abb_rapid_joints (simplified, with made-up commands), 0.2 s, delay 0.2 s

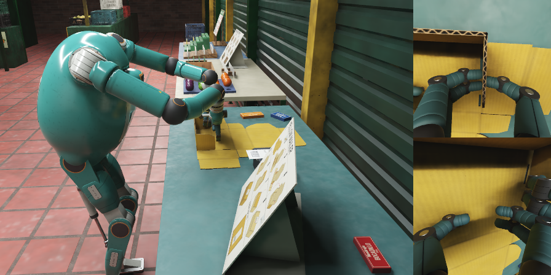R joints 70 28 -57 81 68 -73 -31, 504 25 795, 5 34 -94, -1 94 34, 40, tips 0 -29 130, 12 29 131, -12 28 130. L joints 68 42 -58 92 72 -92 -31, 464 125 802, -8 -2 -100, 1 100 -2, 0, tips 0 11 129, 12 -6 130, -12 -5 132. Torso joints 464. Base. Camera 348 -1523 1410, 6 92 -37, 100 -7 -1
T_ROB_R: MoveAbsJ [69.6,27.9,-57.1,81.3,68.4,-73.1,-30.5], v10, fine, tool0;
T_ROB_R: g_MoveTo 40.2;
T_ROB_R: Set_thumb [0.0,-28.8,129.8];
T_ROB_R: Set_index [11.5,29.0,131.1];
T_ROB_R: Set_middle [-11.5,28.0,130.4];
T_ROB_L: MoveAbsJ [68.5,41.5,-58.1,92.1,71.9,-92.0,-30.9], v10, fine, tool0;
T_ROB_L: g_MoveTo 0.0;
T_ROB_L: Set_thumb [0.0,10.7,128.5];
T_ROB_L: Set_index [11.5,-5.8,130.2];
T_ROB_L: Set_middle [-11.5,-5.1,132.2];
Set_torso [463.5];
Set_base [0.0,0.0,0.0];

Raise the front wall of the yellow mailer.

T_ROB_R: MoveAbsJ [68.8,28.0,-57.2,81.1,68.2,-72.0,-31.5], v40, fine, tool0;
T_ROB_R: g_MoveTo 47.1;
T_ROB_R: Set_thumb [0.0,-34.2,132.1];
T_ROB_R: Set_index [11.5,30.2,131.3];
T_ROB_R: Set_middle [-11.5,28.1,130.3];
T_ROB_L: MoveAbsJ [68.8,41.2,-58.3,91.7,71.7,-92.0,-30.9], v20, fine, tool0;
T_ROB_L: g_MoveTo 19.7;
T_ROB_L: Set_thumb [0.0,19.4,128.6];
T_ROB_L: Set_index [11.5,-17.1,130.3];
T_ROB_L: Set_middle [-11.5,-19.7,130.6];
